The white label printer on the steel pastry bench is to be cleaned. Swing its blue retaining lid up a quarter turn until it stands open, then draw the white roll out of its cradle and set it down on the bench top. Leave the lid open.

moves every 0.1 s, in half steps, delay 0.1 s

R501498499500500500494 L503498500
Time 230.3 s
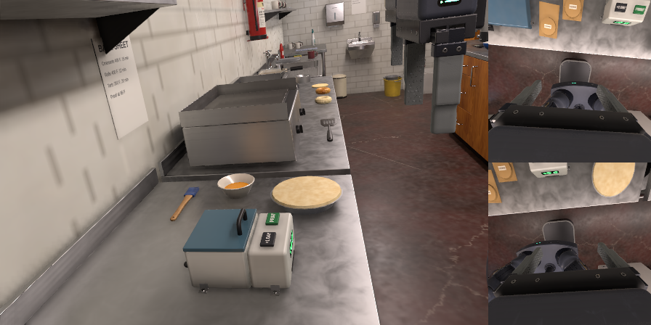C521 R570530422500600500519500598110e639503441 L548532350500600500519500598110e602500301

R490504498501490501500
R473516498503474503485
R455526499506466503500
R438534499506462503483
R424540498504462504500
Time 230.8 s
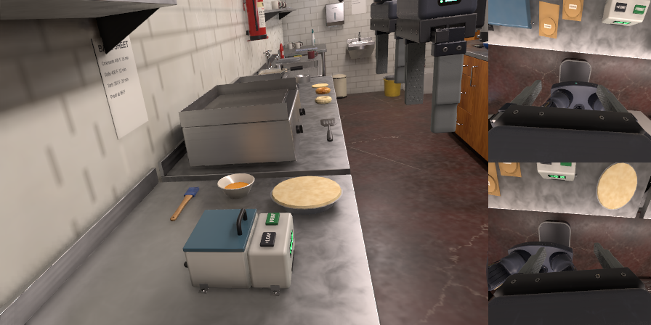C521 R562534422498600502500498600089e636502440 L548531350500600500519500598110e602500301

R418542498504464504488
R415546498504462504500 L503500497
R414546497504462504489
R414546497504462504500
R411546497506462506489
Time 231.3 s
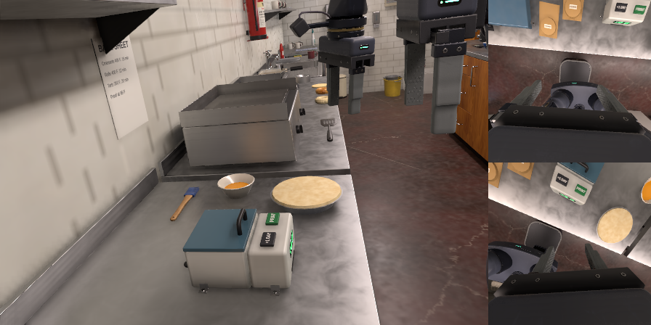C521 R539546422494600505465494593060e620503436 L548532350500600500519500598110e602500301

R414544497506464506500
R414546497506462506489
R414546497504462504500
R411546497504462504490
R412546498504462504500
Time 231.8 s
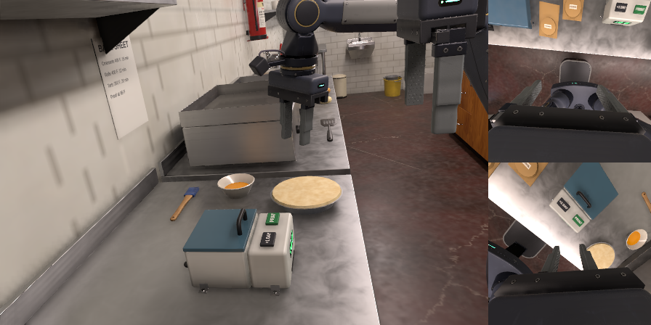C521 R515559422489599506435488575032e601508432 L548532350500600500519500598110e602500301

R414546497506462506500
R419552497506462506500
R425560497504462504500
R439562500504464504500
R455558499506464506500
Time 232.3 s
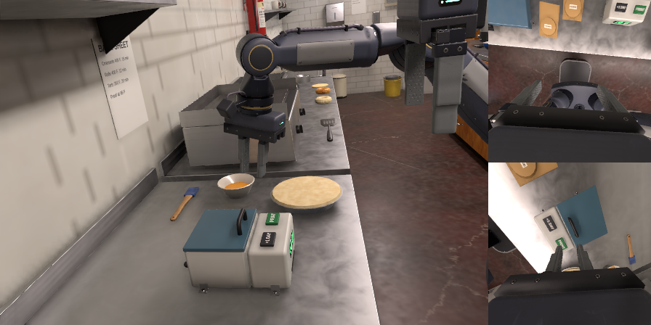C521 R493574421484599506413484547028e581520429 L548532350500600500519500598110e603500301

R472548499506462506500
R486538500504462504500
R494522500503472503500
hold
hold
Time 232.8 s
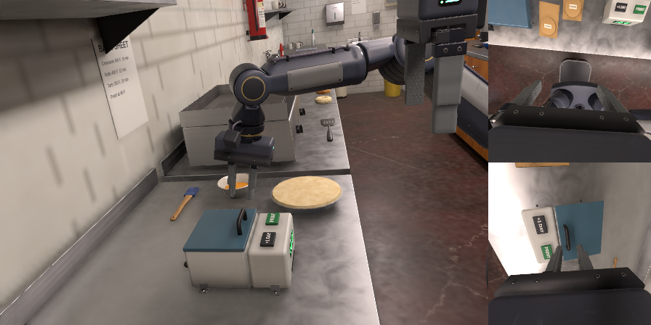C521 R487585421480598504404480519028e577525431 L548532350500600500519500598110e603500301

R501498501
hold
R503504500
R500524500500498500500
R500544503
R497554503
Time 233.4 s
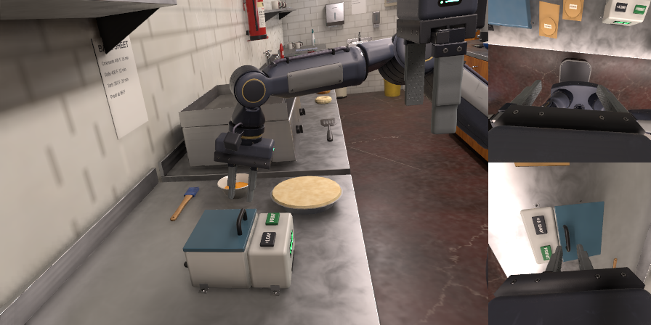C521 R487587421480598504404479519028e576526432 L548532350500600500519500598110e603500301

R496548501501500501479
R497532500
R500518500
R500506500499500501500 L503498500
hold
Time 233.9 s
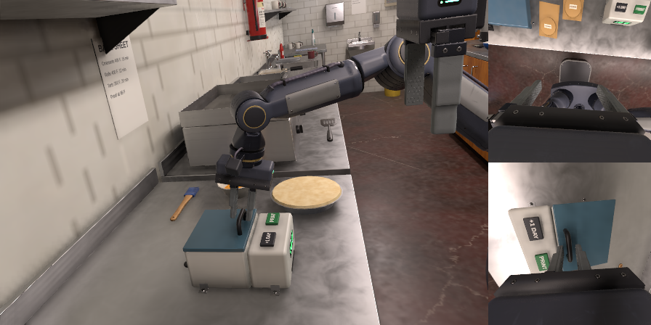C521 R486598422479598504404479518016e574528433 L548532350500600500519500598110e603500301

hold
hold
R503498500500500500497
R503498500500500500497
R503498500500500500497
R503498500500500500497
R503498500500500500497
hold
R503498500500498500497
R504496502500498500497
hold
R504496502500500500500
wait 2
R501486501500500503500
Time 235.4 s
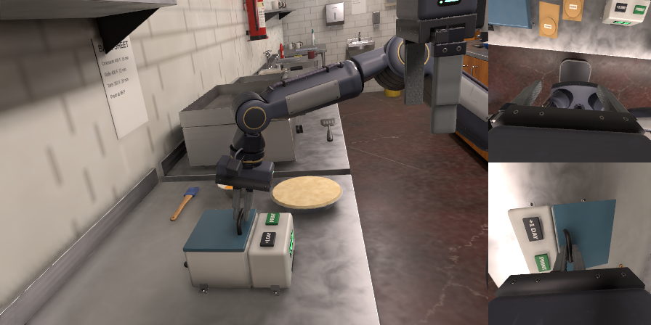C521 R486598422479598504404479518010e575528433 L547532350500600500519500598110e602500301

R499476501501500507500
R491464503503498511500
R484458504503498514500
R476450507502498517500
R466448508504498518500
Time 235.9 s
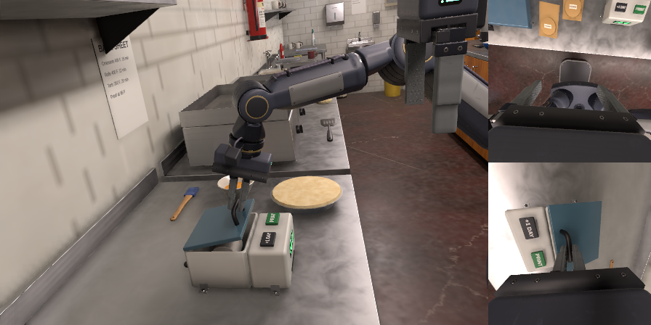C521 R483591422472596505406471518010e576526433 L548531350500600500519500598110e603500301

R459450509504498521500
R452456510504498521500
R447462512505498523500
R446468510504498521500
R452476510504498518500
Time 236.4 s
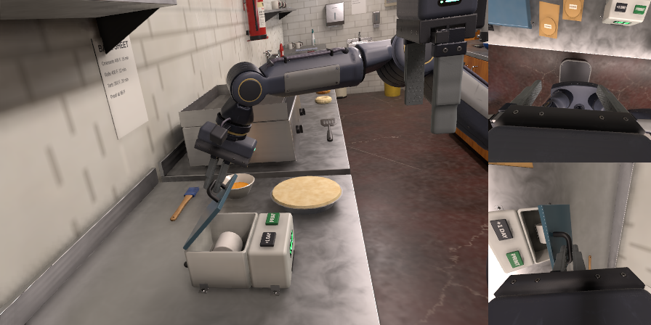C521 R471579425455589509413454517010e576526430 L547532350500600500519500598110e602500301

R457482508502498517500
R469490505503498514500
R479494504503498509514
R490496501501498504506
hold
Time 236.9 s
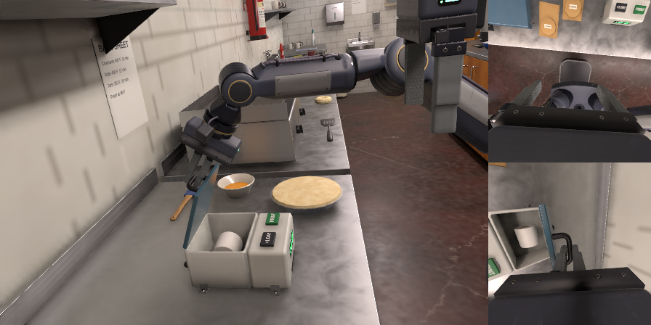C521 R462576427446583511418445516010e572530429 L548532350500600500519500598110e602500301

hold
hold
hold
hold
hold
R514482497
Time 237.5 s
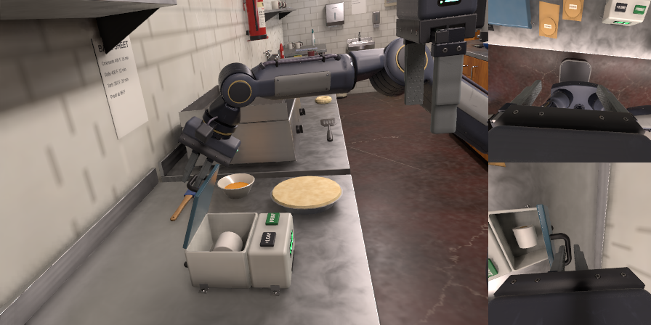C521 R461576426445583510418444516016e572530429 L548532350500600500519500598110e602500301

R524466496
R531454495
R534458495499502501500
R543474492491514503500
R554494490483526502500
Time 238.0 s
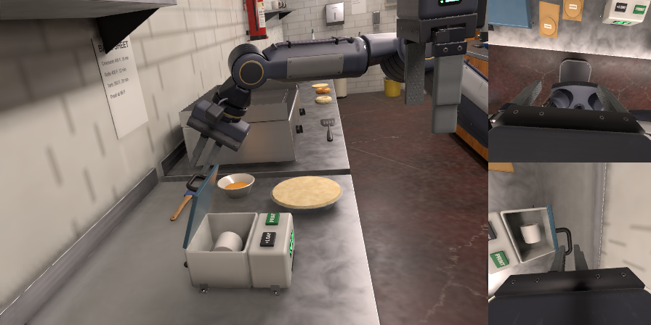C521 R468567425445583510419444518016e577524430 L548532350500600500519500598110e602500301

R555514488479532504500
R550528491477532502500
R527540496477532502500
R503542500479534504500
R483532502479534504500
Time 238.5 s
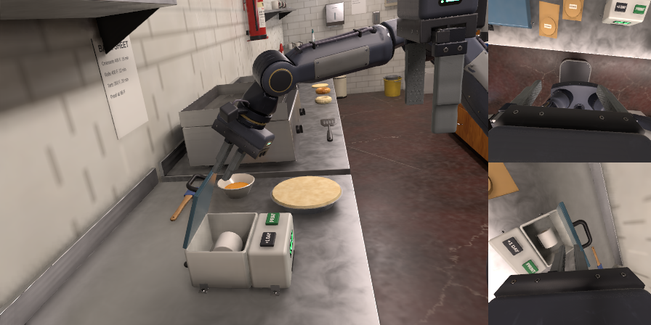C521 R478574424445583510431448550016e588516431 L548531350500600500519500598110e602500301

R472514505479532504500
R465498506477532505500
R460488508479532504500
R460486508479532504500
R465488506480532505500
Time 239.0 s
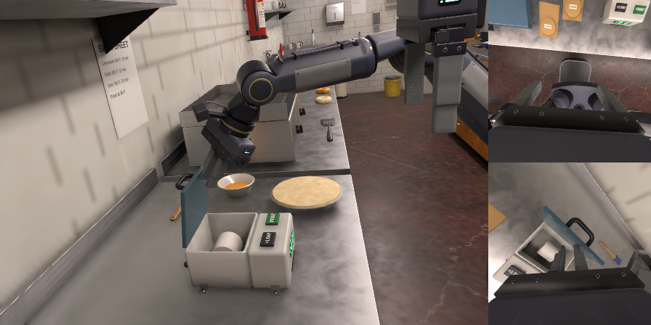C521 R469575425445583510452459578016e580521428 L548532350500600500519500598110e602500301

R473492507480532505500
R482494504480530505500
R491498503487520504500
hold
hold
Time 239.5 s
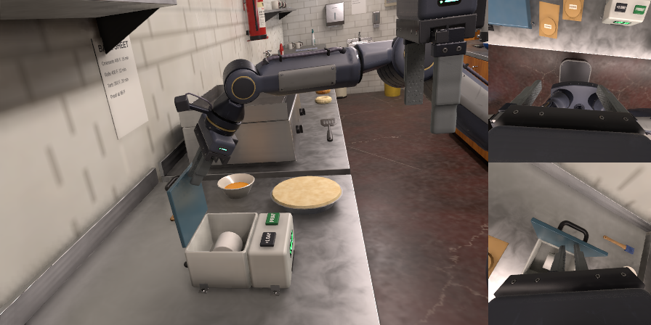C521 R463574426445583511474471592016e574526425 L548532350500600500519500598110e602500301

hold
hold
R518504496493512493506
R535512494488522484538
R548522493485526481500
R552532494485526481540
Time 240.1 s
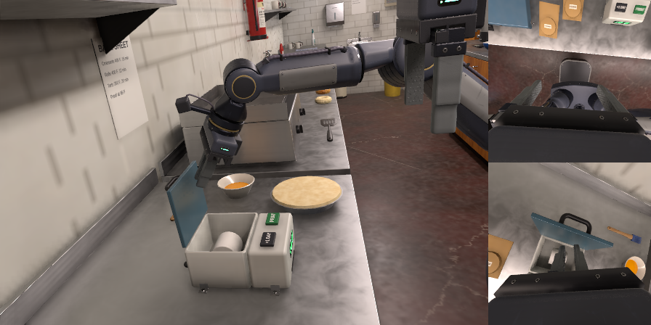C521 R468576425452587511482478596016e574526425 L548532350500600500519500598110e602500301

R550546491486528483540
R543558492486528483540
R533558494485526481536
R521552496485526481500
R516538496485526481500
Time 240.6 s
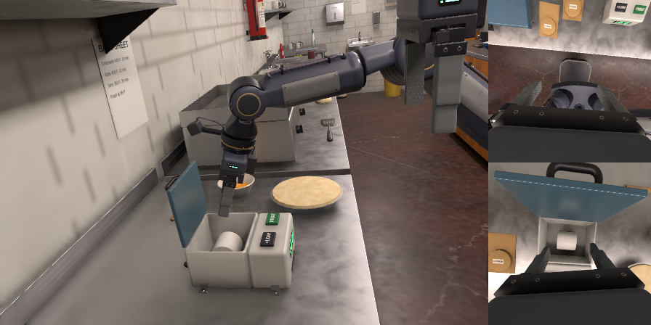C521 R478590423470595508505493600085e575525425 L548532350500600500519500598110e602500301

R513528496486526483500
R509512497490516490500
hold
R503498500
hold
R500502500
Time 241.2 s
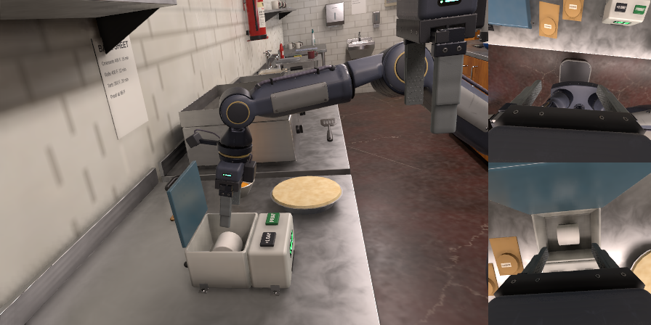C521 R480595423480598504519500598086e570531424 L548532350500600500519500598110e603500301

R496524498
R492548497
R486572500
R484584501
R486574503
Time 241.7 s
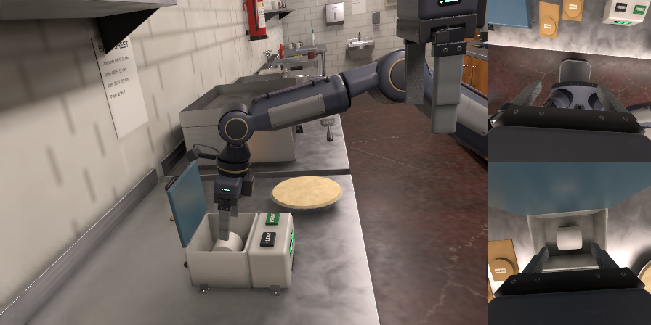C521 R478605422480598504519500598086e567535424 L548532350500600500519500598110e602500301

R489560500501500501465
R493540501
R497522503
R500508503
R501502499
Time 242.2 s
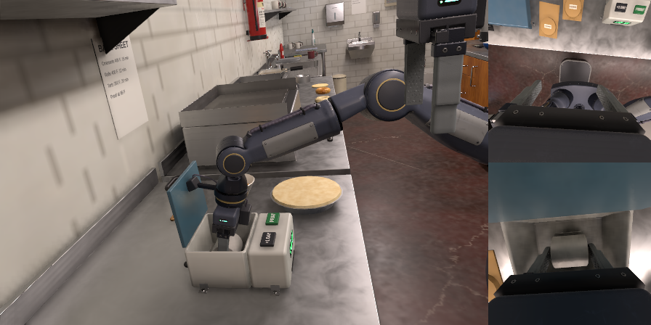C521 R475619423480598504519500598065e563542424 L548532350500600500519500598110e602500301

hold
hold
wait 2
R507476496
R513448496
R518418496
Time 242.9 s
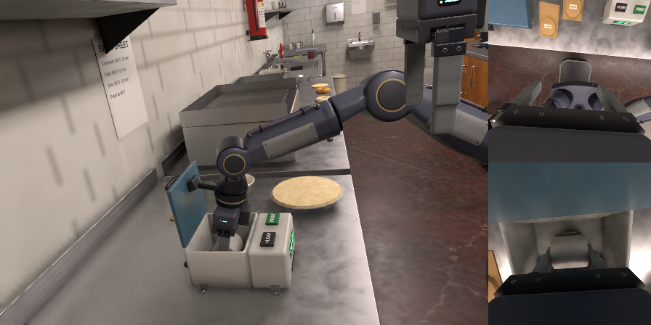C521 R475618423480598504519500598060e563541424 L547532350500600500519500598110e602500301

R523408495
R521402493
R520412495
R513446499
R506480500
